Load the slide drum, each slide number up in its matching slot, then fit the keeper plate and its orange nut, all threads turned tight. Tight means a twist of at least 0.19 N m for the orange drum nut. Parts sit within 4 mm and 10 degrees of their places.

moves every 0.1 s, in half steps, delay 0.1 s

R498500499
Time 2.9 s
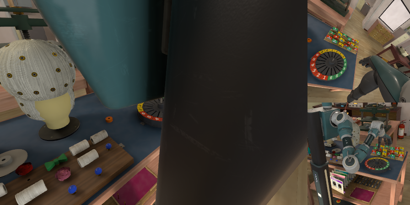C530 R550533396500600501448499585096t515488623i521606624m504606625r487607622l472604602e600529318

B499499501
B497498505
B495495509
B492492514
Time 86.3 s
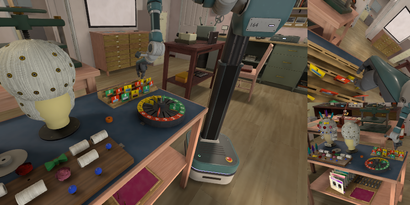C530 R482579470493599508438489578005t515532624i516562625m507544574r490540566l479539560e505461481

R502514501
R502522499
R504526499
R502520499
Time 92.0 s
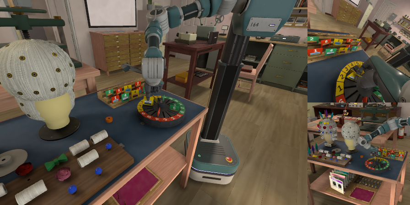C530 R497581402490599513520489597000t516541624i517554625m507545563r490542556l478541551e506504443

R505508503499500498500
R502510501500500494500
R498510501500500492500
R496510501499500490500
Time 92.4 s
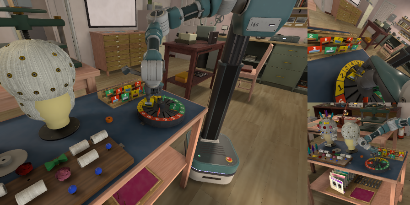C530 R497584402493599514519488597000t516541624i517554625m507545563r490542556l478541551e507505442

R497508503497500490500
R497508503498500492500
R497508503500500492500
R499510502500500494500
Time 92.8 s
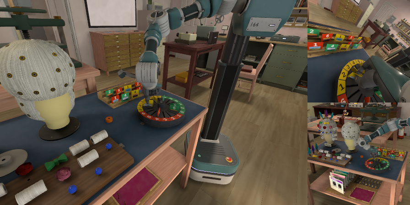C530 R496586402500599513519487597000t516541624i517554625m507545563r490542556l478541551e507506441

R501508502
R502508501
R502508501
R502506501t503511497r500501499
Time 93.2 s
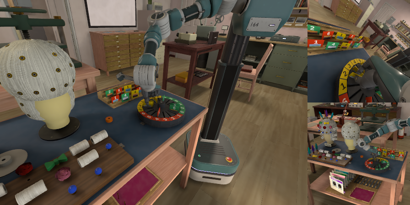C530 R496588402502599513519487597000t516541624i517554625m507545563r490542556l478541551e508507440

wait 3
Rt502510497i501491497
R501498502t501504499i500496499
R501496502t500499500i500500499
R502494501i500501500
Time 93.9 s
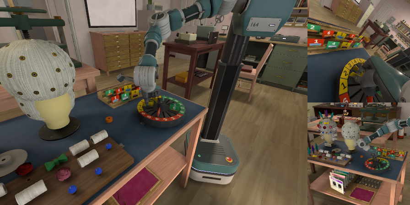C530 R495588402501599513518487597000t516541625i516555625m507545563r490543556l478541551e508507440

R502490501t500498500i500502500
R503482503t500498500i500502500
R500466508500498500500t501496500i500504500
R497454519500492500500t500493500i499505500m500499505r500498504l500499502
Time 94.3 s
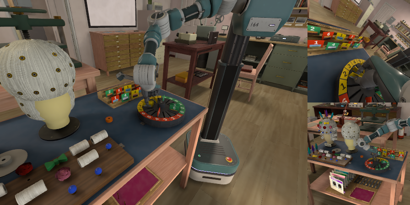C530 R495586402501599513518487597000t516538625i516557625m507545563r490543556l478541551e507505442

R490452550500480500500i499504500m500499504l500498505
R482456581498468501500t499496500m500499508r500498507l500499504
R474468606498458501500m499500504r500499505
R470480615500454500500m499501504r500500504l501500502
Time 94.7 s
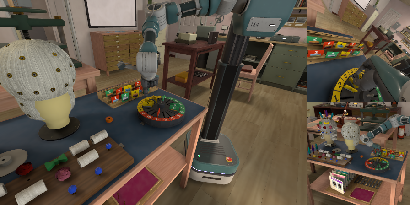C530 R492576415499599512501488599005t515532625i516561625m507543569r490541561l478540555e502492457

R469492620500452500500m500500502r500500502l500500502
R471498619499452498500m500500502r500500502
R471504617499452498500m500500502r500500502l500500502
R472508613500454500500m500500502e512424553
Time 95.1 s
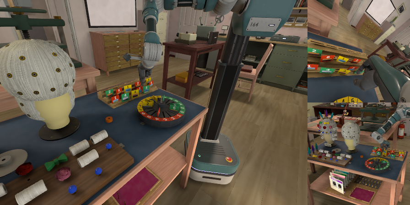C530 R485575440495599510466489593005t515532625i516562625m506544572r490540565l478540557e501473472

R476510599500460500500m500500502e513442540
R484512579498468501500e510458524
R489512553500478500500l501499501e506476507
R493510529500488500500
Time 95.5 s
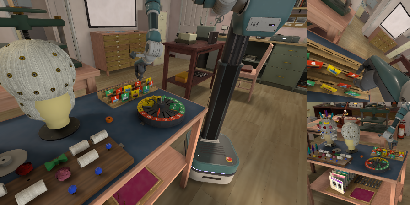C530 R480578460493599508442489580005t515532625i516562625m506544574r490541566l478540559e504463477

R497506513
hold
hold
hold
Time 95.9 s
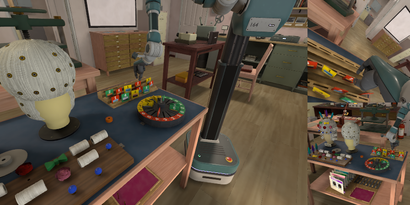C530 R479579462493599508439489578005t515532625i516562625m506544574r490540566l479539560e504463477

hold
hold
hold
R501500498
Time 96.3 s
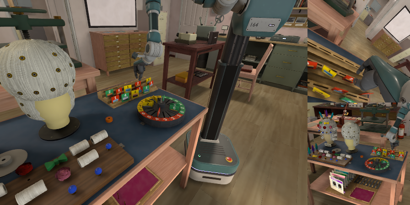C530 R479579462493599508439489578005t515532625i516562625m506544574r490540566l479539560e504463477

hold
hold
hold
hold
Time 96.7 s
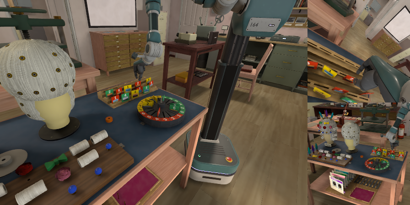C530 R479579462493599508439489579005t515532625i516562625m506544574r490540566l479539560e504463477

hold
hold
hold
hold
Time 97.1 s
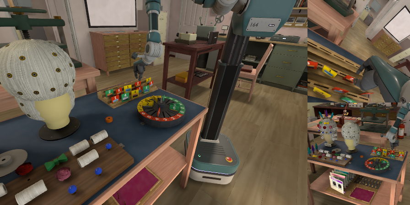C530 R479579462493599508439489579005t515532625i516562625m506544574r490540566l479539560e504463477

R502506501
R502516501
R502524501
R502526499
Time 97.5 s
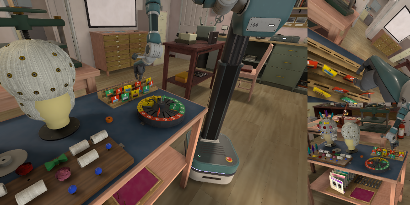C530 R479582462493599508439489579005t515532625i516562625m506544574r490540566l479539560e503465476

R502520499
R502512499t500503500i500498500
R502506501t500506500i500496501
R502504501
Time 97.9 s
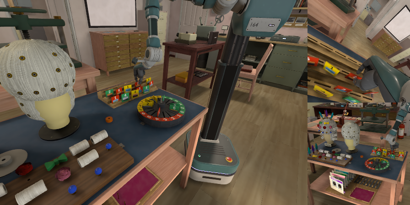C530 R479586462493599508439489578004t515533625i516561625m506544574r490540566l479539560e502468475

Rt500505500i501495500
R502500499t500505500i501493500
Rt500505500i501493500
Rt500504499i500495499
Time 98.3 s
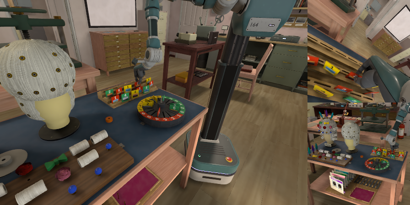C530 R479586462493599508439489579000t515539625i516555626m506544574r490540566l479539560e502468475

R502498499t500508497i501492497m500500498r500500498l500500499
R502490499t501512495i502489495m500500497r500500497l500500497
R502478499t502515494i502491496m500500497l501500497
R508458492502506499500t502514495i502493497m500500497r500500497
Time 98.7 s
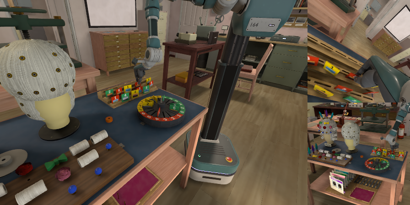C530 R479585462493599508439489579000t515538625i517551625m506544572r490540564l479539558e503467475

R515444478502516499500i501494496m500500497r500500497l501501497
R526442450502536499500m500500497
R537446428501552498500t502514495i501492496m500500497r500500497
R544454416501560496500t502512496i502490496m500500497r500500497l500500498
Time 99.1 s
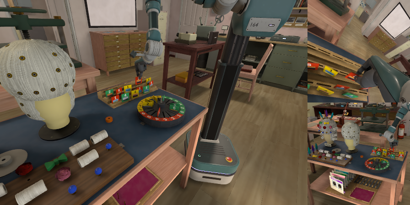C530 R483574455495599510455489588000t515541624i516554625m506544568r491540561l479540554e503465476

R547462413501562496500
R547470411501564496500t501510497i501488496m500500497r499501497l500500498
R547474413501564496500
R547478413500562494500
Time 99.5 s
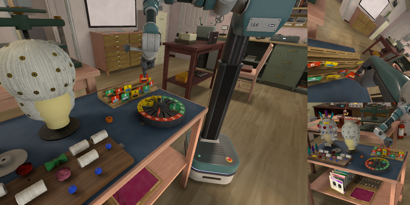C530 R492566436502599511498489599000t515541624i516554626m506544565r490541557l479540552e501476470

R548480415500562494500t502511496m500501498r500501499l500501499
R548484415499564496500
R547488417499562496500
R547492417497562497500r500502499l500501500
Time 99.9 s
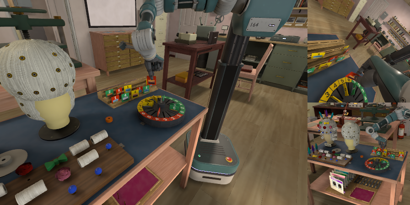C530 R503562417510599508542488590000t515541624i516554626m506545563r490542556l478541551e501486461

R547496417497562497500
R547504417497562497500
R547512419495562497500
R545526426496558499500
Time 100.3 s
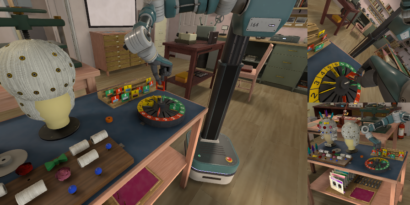C530 R512562399515599501577487562000t515541624i516554626m506545563r490543556l478542551e502492454

R539542436496552499500e505520480
R526560458498534499500
R514568482498516501500
R505558497
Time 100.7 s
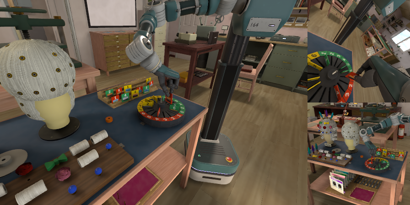C530 R519572387516599495593487535000t515541624i516554626m506545563r490543556l478542551e503498449

R502538501
R501516504
R503504503498500501500
hold
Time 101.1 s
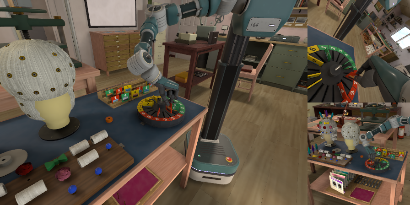C530 R519579386515599494593488534000t515541624i516554626m506545563r490543556l478542551e504500449

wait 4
R503498503
hold
R503498503
hold
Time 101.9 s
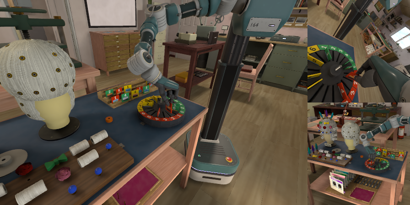C530 R520579387515599494593488534000t515541624i516554626m506545563r490543556l478542551e504500449

hold
R502500501
R502504501
R501508504
R501508504499500498500
R502508501
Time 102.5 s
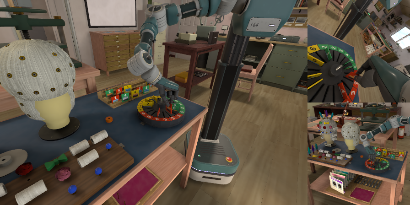C530 R519580387515599494593488534000t515541624i516554626m506545563r490543556l478542551e504501449

R502508501
R501510504
R501510504503500503500
R502510501505500505500
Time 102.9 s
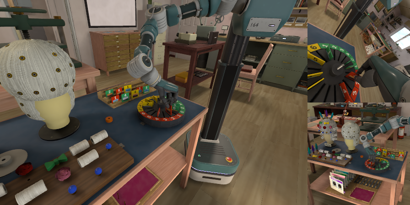C530 R519583387516598494593487534000t515541624i516554626m506545563r490543556l478542551e505502448

R505508497507500504500
R505508497507500504500
R505510497508500506500
R505510497507500504500
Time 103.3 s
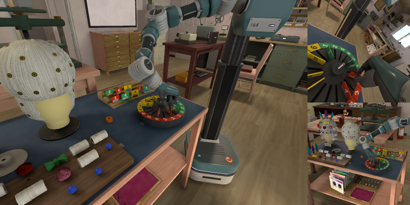C530 R520585387513599499594488533000t515541624i516554626m506545563r490543556l478542551e506504445

R505508497507500504500
R502508499505500503500
R502510501
R502510501
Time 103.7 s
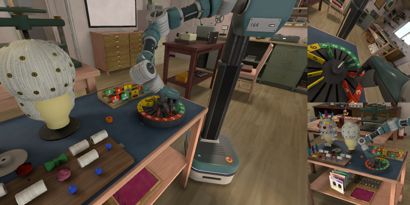C530 R520587386511599503594489533000t515541624i516554626m506545563r490543556l478542551e507506443

R502508501
R502504501
hold
hold
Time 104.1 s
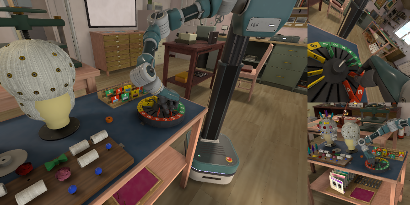C530 R520589386510599503594489533000t515541624i516554626m506545563r490543556l478542551e507507442

Rt502505498i501494498
R501498502t500501500i500499500
R501496502t500499500i500501500
R502494501t500499500i500502500
R502490501t500498500i500502500
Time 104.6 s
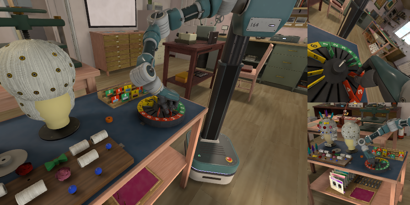C530 R520588386510599503594489533000t515539625i516555626m506545563r490543556l478542551e507506442

R502484501t500497500i499503500
R502470501t500493500i499506500m500499504r500498504l500499501
R500454506500498500500l501498505
R483442521500484500500m500499508r500498507l500499504
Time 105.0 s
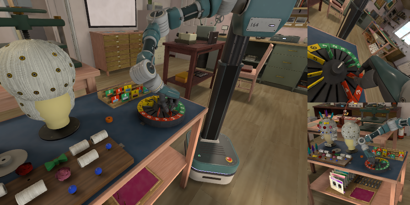C530 R520584386510599503594489533002t515535624i516559626m507544565r490542557l478541552e506503444

R465438540500468500500m500500505r500500504l500499503
R449448557500454500500m500501504r500500504l500500502
R438464570502444499500m500500502
R433476574502438501500m500500502r500500502l500500502
